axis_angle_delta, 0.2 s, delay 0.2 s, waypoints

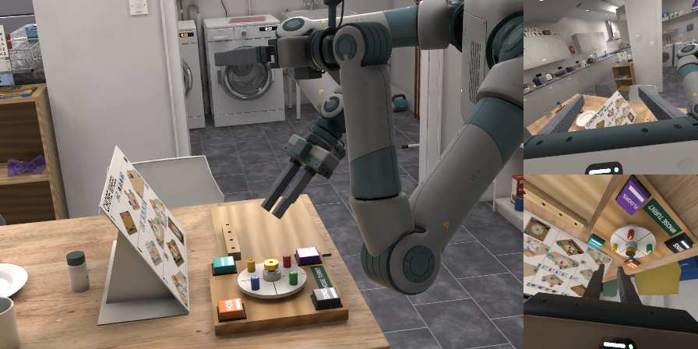R 558 54 180, 61 35 -71, -60 79 -12, 30. L 573 206 539, 70 -70 -14, -71 -70 -11, 128. Base. Camera 484 1402 738, 7 -94 -33, -100 -5 -6

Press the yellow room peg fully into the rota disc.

done
